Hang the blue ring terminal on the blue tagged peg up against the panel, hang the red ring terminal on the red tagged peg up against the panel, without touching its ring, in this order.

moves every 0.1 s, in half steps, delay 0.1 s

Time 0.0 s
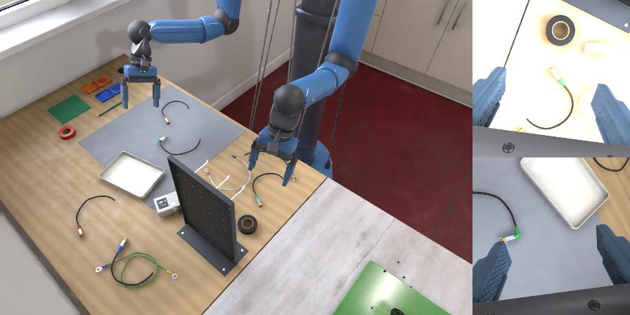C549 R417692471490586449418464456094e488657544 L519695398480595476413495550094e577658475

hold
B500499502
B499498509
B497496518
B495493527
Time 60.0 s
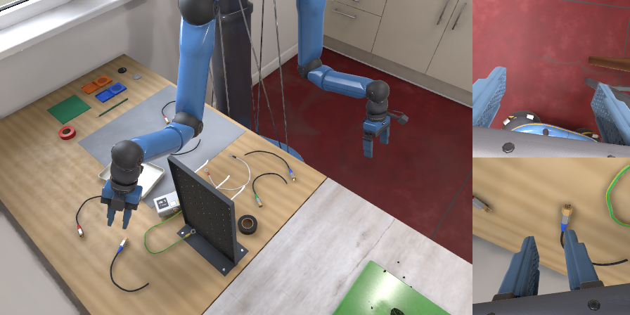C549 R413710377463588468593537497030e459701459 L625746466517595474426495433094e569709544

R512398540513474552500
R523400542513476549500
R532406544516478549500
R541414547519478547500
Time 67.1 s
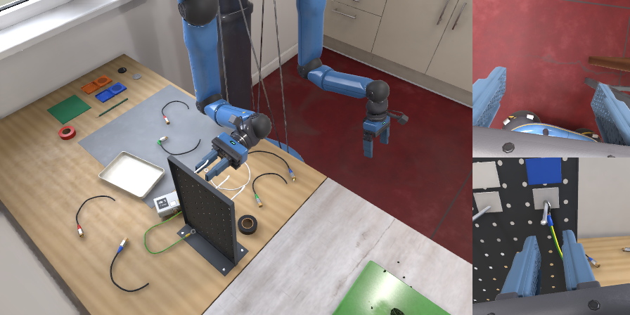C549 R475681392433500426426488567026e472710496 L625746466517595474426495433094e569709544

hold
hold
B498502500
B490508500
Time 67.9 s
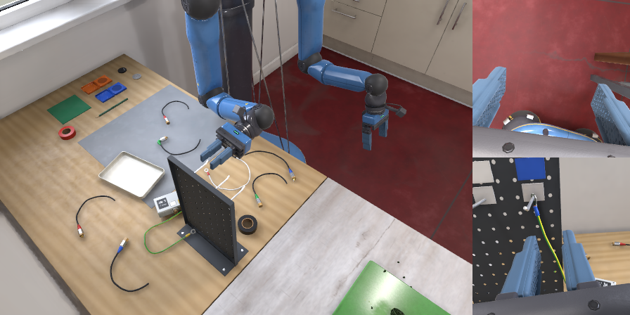C549 R477681407433500426427488567026e474710511 L627746481517595474426495433094e572709559

B474523500
B482516500
B492507500
hold
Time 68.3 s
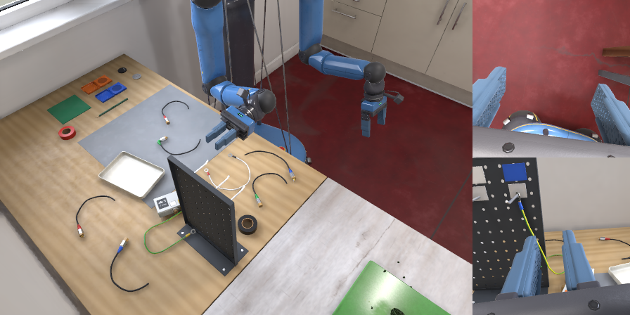C549 R479681418433500426427488567026e476710522 L629746492517595473426495433094e574709570

hold
hold
hold
hold
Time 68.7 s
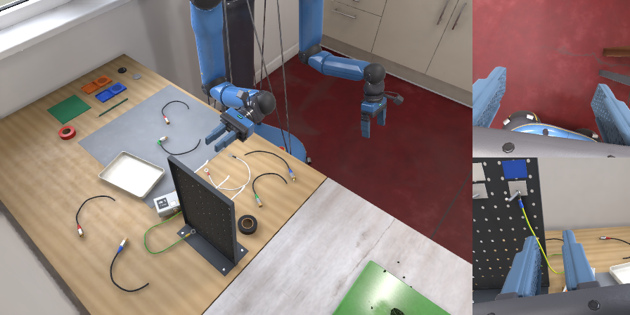C549 R479681417433500426427488567026e476710522 L628746491517595474426495433094e573709570

R494516516
R490536528501500497500
R489546534498496479500
R491544533497494459500
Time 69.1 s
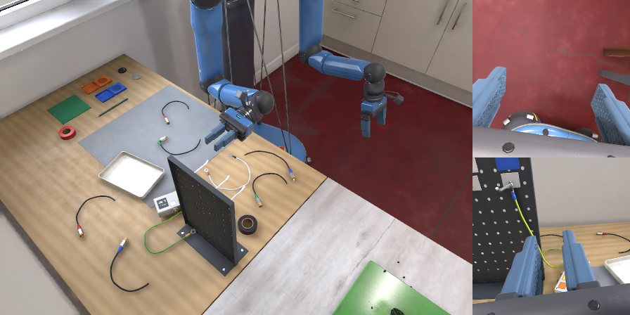C549 R478688422434504425425493566026e471709528 L629746491517595474426495433094e573709570

R493544533500496442500
R495544532503496436500
R494542528506498433500
R495540525508502432500
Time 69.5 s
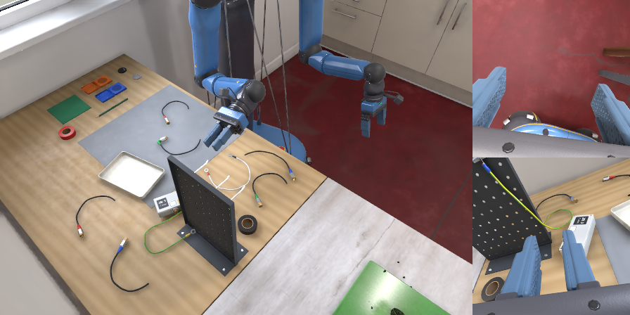C549 R476697429445534424428527564026e467708535 L629746491517595474426495433094e573709570

R496538522509508434500
R497536521510512433500
R498534518513516433500
R497534517514520435500
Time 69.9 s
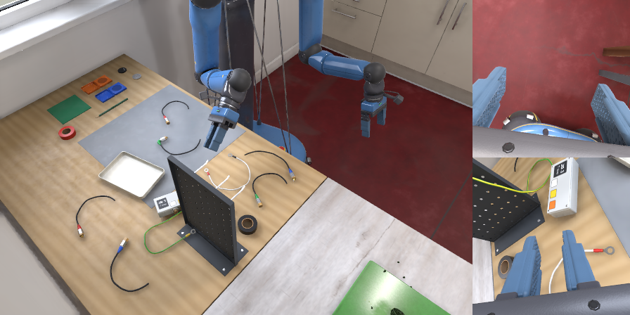C549 R475705434464563432455553572026e469708537 L628746491517595474426495433094e573709570

R496534512514526435500
R497532509515532437500
R497532507515540440500
R495530503514548442500
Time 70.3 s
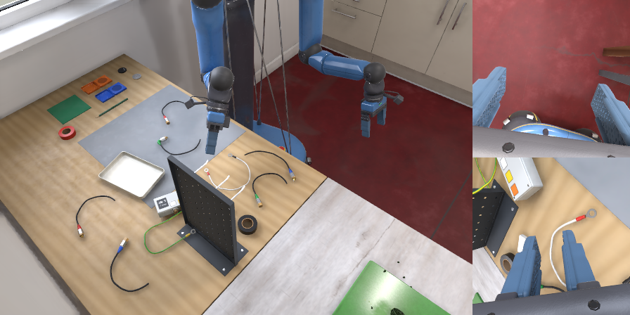C549 R474713436485583446502555583026e474709533 L628746491517595474426495433094e573709570

R494528499515554444500
R497528495516558448500
R496526491517562453500
R496524486518566454500
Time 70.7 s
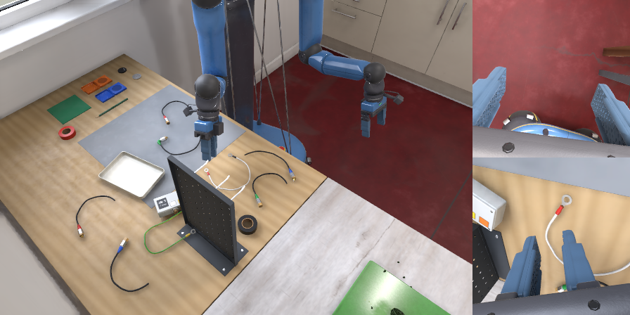C549 R474719435499591460556534575026e476710525 L628746491517595474426495433094e573709570

R494526484519564461500
R496526486521560467500
R499526491518548473500
R499522496515534483500
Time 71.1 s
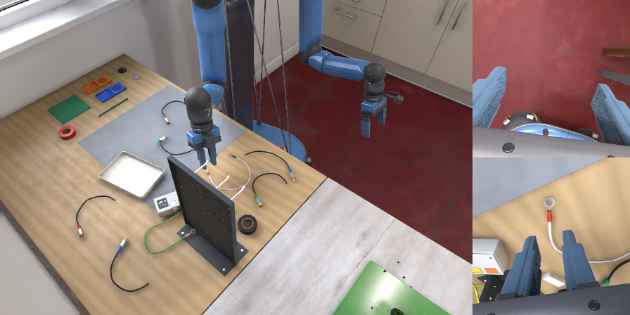C549 R473725432509596472589505546026e476710517 L628746491517595474426495433094e573709570

R499514498509518492500
R500504500502506496500
hold
R500498500
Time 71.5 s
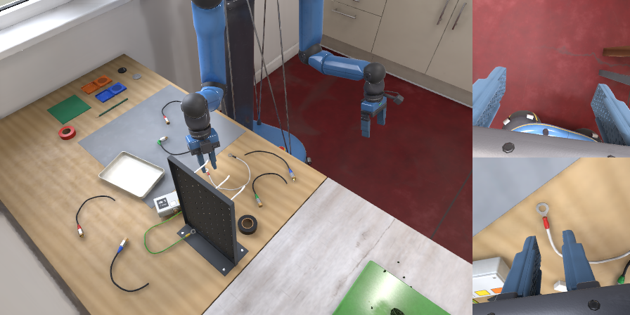C549 R473727432511596475593500538026e475710515 L628746491517595474426495433094e573709570

R499500498
R498512497
R497524495
R497528495
R498526497498502501500
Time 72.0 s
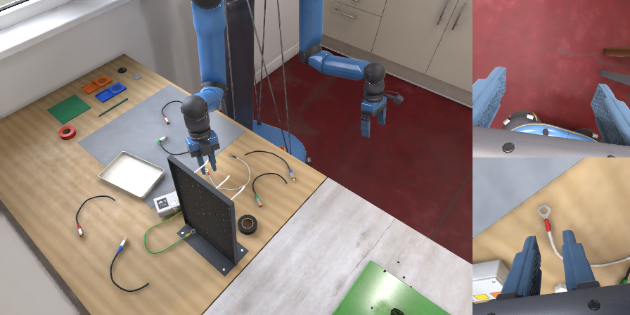C549 R472730431511596475592500538026e475710517 L628746491517595474426495433094e573709570

R499520498
R500514500
R500506500
R500502500
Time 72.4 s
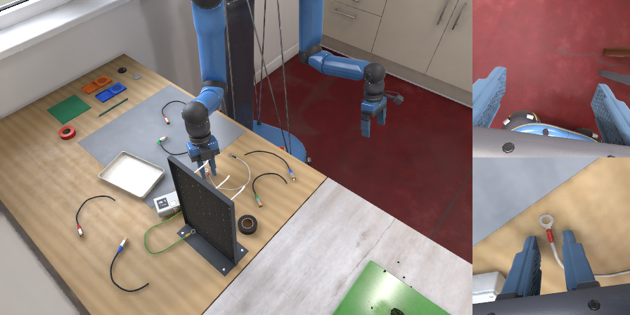C549 R472734430510596474593500537026e476710518 L629746491517595474426495433094e573709570

hold
R501500502500500500474
hold
hold
hold
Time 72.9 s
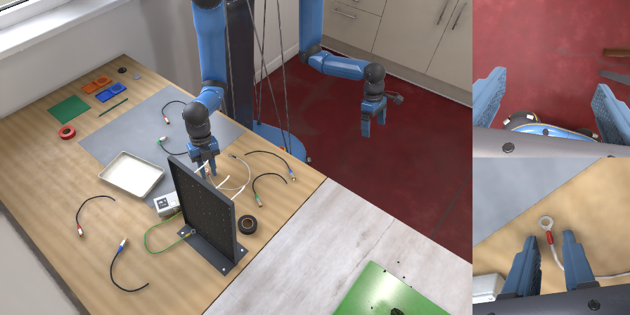C549 R472734431510596474593500537016e476710519 L628746491517595474426495433094e573709570

hold
hold
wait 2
R506482501492486510500
R514464503486470522500
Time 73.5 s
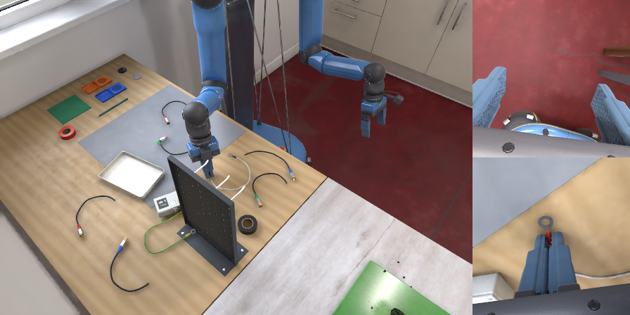C549 R472734430510596473592501539005e476710519 L628746491517595474426495433094e573709570

R523448506479460533500
R528436506474452544500
R529424504474450551500
R532418501475452556500
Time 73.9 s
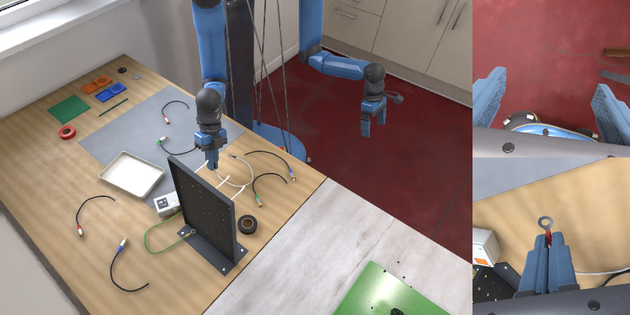C549 R477721432494591458570534563005e476710525 L629746491517595474426495433094e573709570

R532410493477456559500
R532404486479460562500
R533396481483464564500
R533392473486468565500
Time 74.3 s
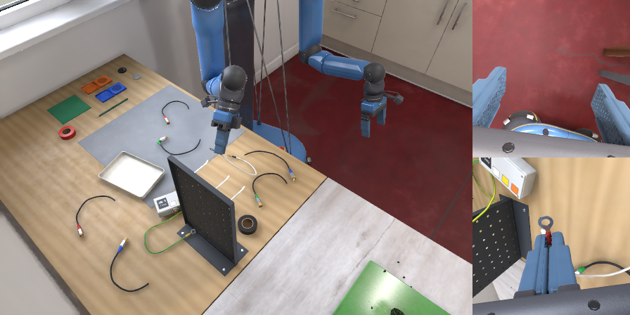C549 R484701430473574438524568570005e477710520 L628746491517595474426495433094e573709570

R530392466489474563500
R527394458492478560500
R525396452496482555500
R524400446498486552500
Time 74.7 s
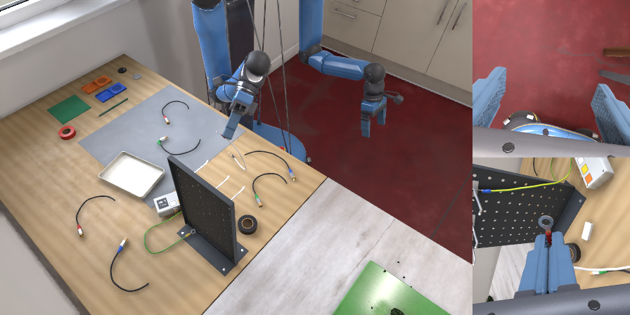C549 R491677422456552427477572565005e488707505 L629746491517595474426495433094e573709570

R523406437499488549500
R524412428501488545500
R523422420502492539500
R523432412502494535500
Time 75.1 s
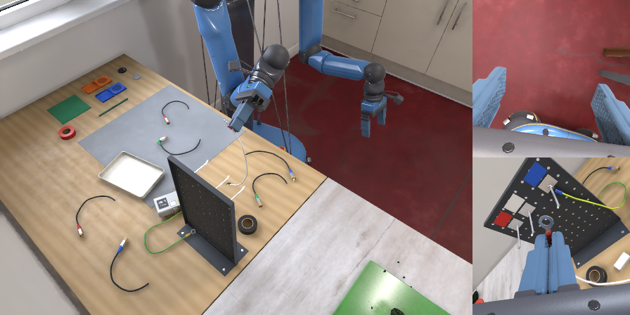C549 R496657408447535423448558562005e500700488 L629746491517595474426495433094e573709570

R524444407503494529500
R524456400502494525500
R521472395502496521500
R515486393502496518500
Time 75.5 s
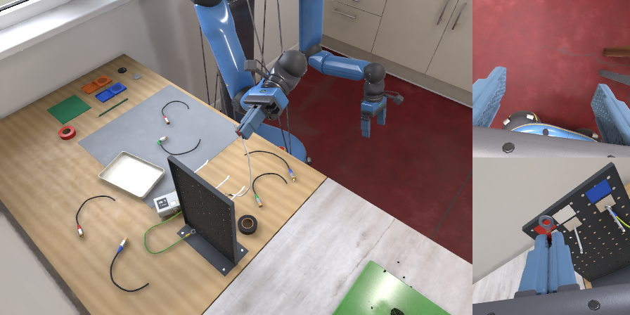C549 R502646386443525422434544562005e507691474 L629746491517595474426495433094e573709570

R509500398502496511500
R502514405502498506500
R499520426
R499518448
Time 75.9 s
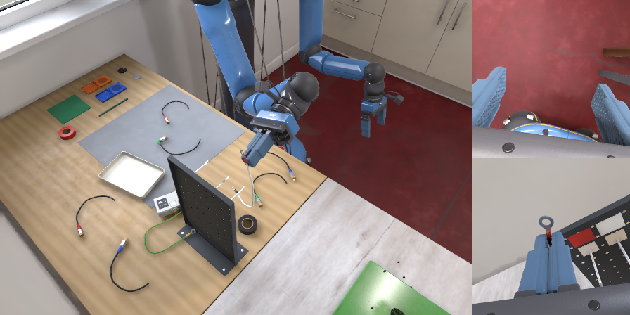C549 R503646365441521422431537562005e507683465 L629746491517595474426495433094e573709570

R498512472
hold
hold
R498500501
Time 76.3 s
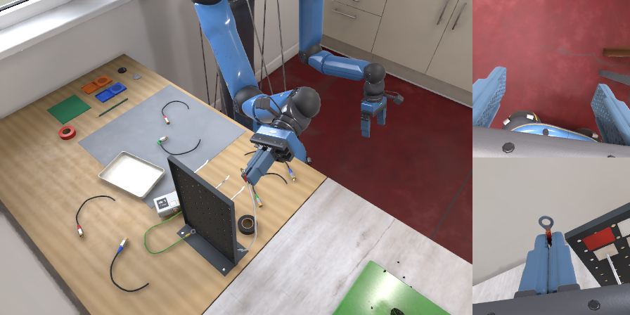C549 R503648360442521421430537561005e507682463 L628746491517595474426495433094e573709570

hold
hold
hold
hold
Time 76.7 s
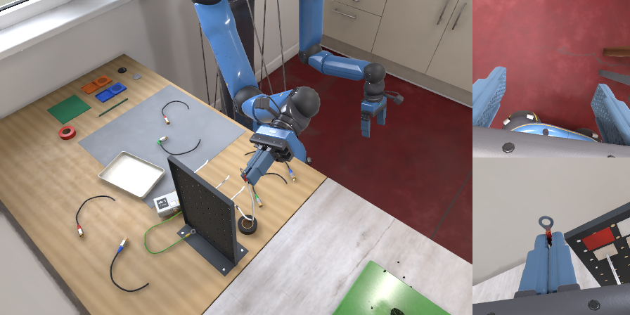C549 R503648360442521421430537561005e507682463 L629746491517595474426495433094e573709570

hold
hold
hold
hold
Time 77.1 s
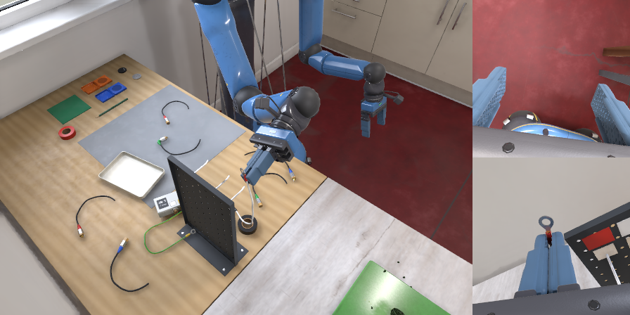C549 R503648360442521421430537561005e507682463 L629746491517595474426495433094e573709570

hold
hold
hold
hold
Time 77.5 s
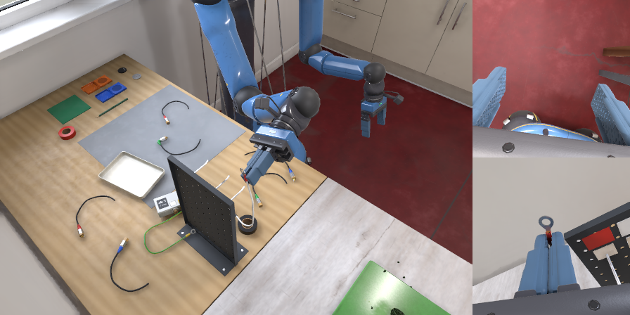C549 R503648360442521421430537561005e507682463 L629746491517595474426495433094e573709570

hold
hold
hold
hold
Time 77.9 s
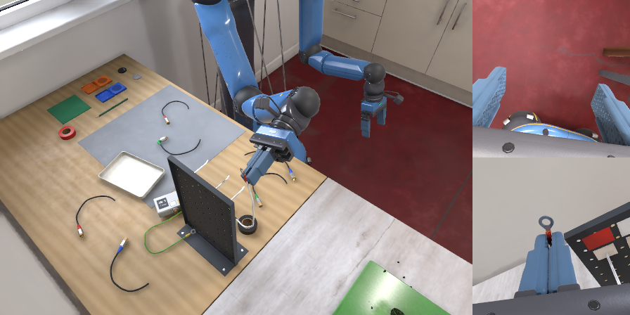C549 R503648360442521421430537561005e507682463 L629746491517595474426495433094e573709570

hold
hold
hold
hold
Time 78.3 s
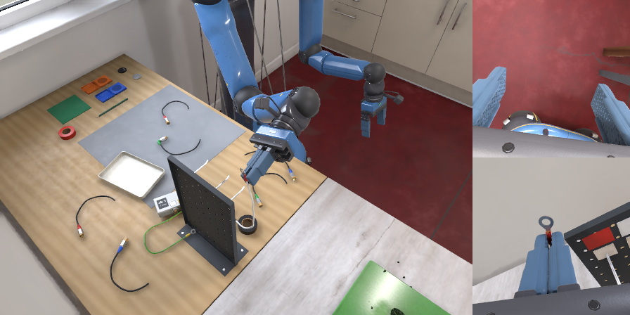C549 R503648360442521421430537561005e507682463 L629746491517595474426495433094e573709570

hold
hold
hold
hold
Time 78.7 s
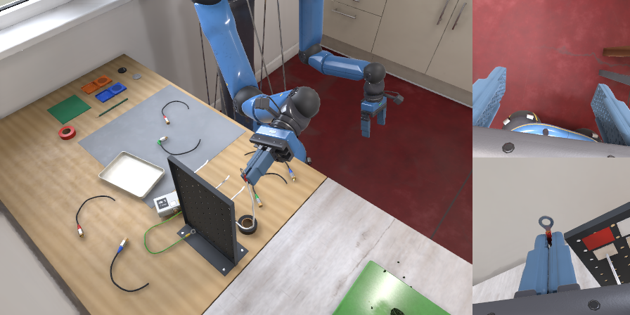C549 R503648360442521421430537561005e507682463 L629746491517595474426495433094e573709570

hold
hold
hold
hold
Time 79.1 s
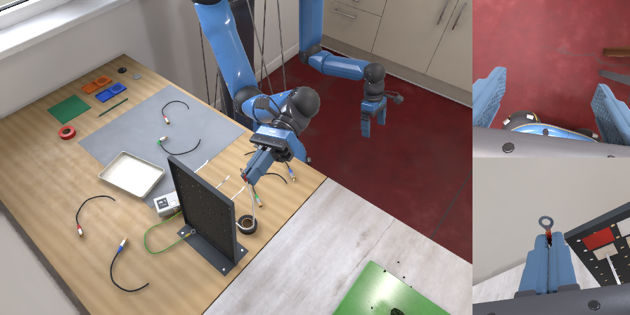C549 R503648360442521421430537561005e507682463 L629746491517595474426495433094e573709570

hold
hold
hold
hold
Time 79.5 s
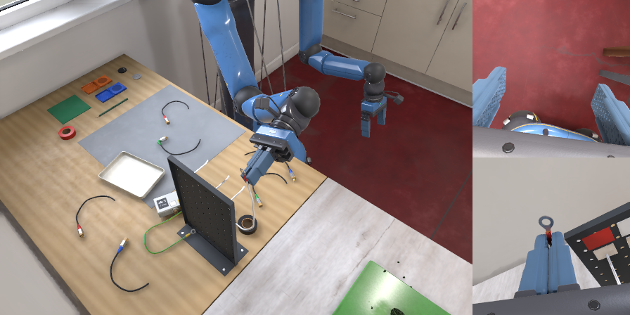C549 R503648360442521421430537561005e507682463 L629746491517595474426495433094e573709570

hold
hold
hold
hold
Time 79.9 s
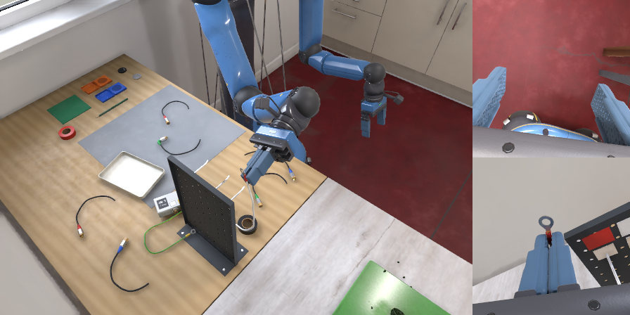C549 R503648360442521421430537561005e507682463 L629746491517595474426495433094e573709570

hold
hold
hold
R501516483496496498500
R502532467494490494500
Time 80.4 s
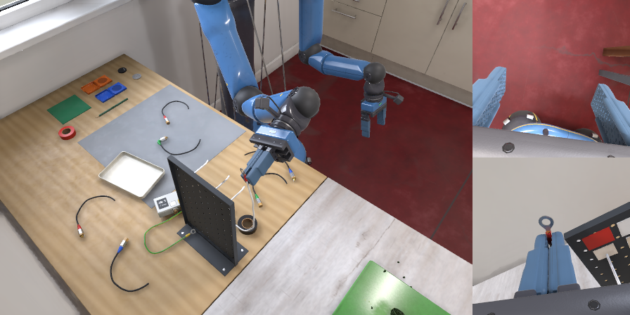C549 R503650358443521420430538560005e506682463 L629746491517595474426495433094e573709570

R504540471491484489500
R506540487486480486500
R511538512482480481500
R513536534479484476500
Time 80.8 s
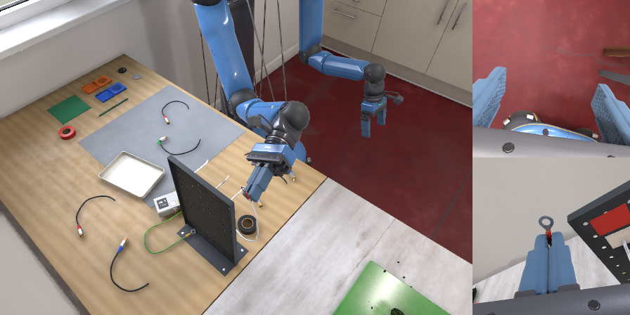C549 R505659355456518412428551546005e501689469 L628746491517595474426495433094e573709570

R519532550478494474500
R522530555478504474500
R524526551480514477500
R521526546482518481500
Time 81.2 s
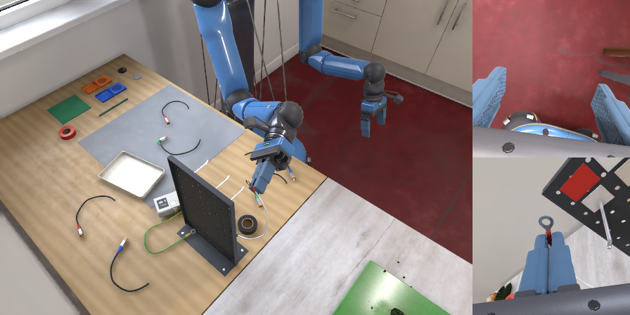C549 R510665367458512410440571537005e499697480 L628746491517595474426495433094e573709570

R508532540484518484500
R492540534489516491500
R481538518494508494500
R478534503
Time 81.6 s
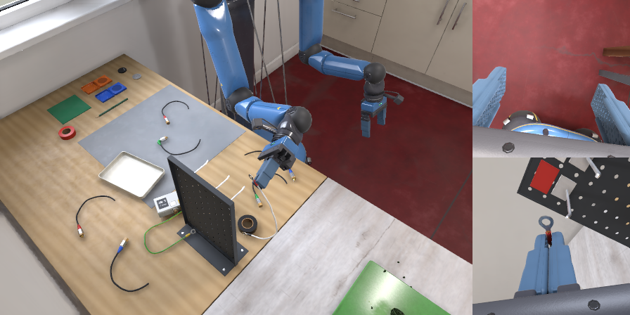C549 R509673374450508414450579536005e499700486 L629746491517595474426495433094e573709570

R484520498
R494506499
hold
hold
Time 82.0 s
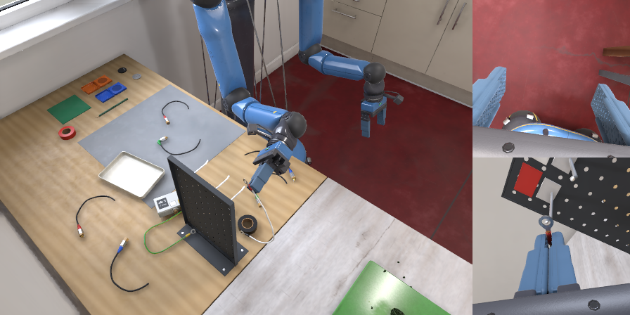C549 R507676373450508414451579536005e497701487 L629746491517595474426495433094e573709570

hold
hold
hold
R499500488
R497502478
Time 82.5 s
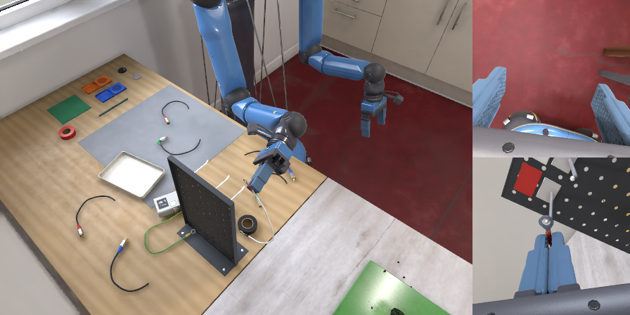C549 R507676373450508414451579536005e497700486 L628746491517595474426495433094e573709570

R493506478
R489508483
R484506484
R482504481
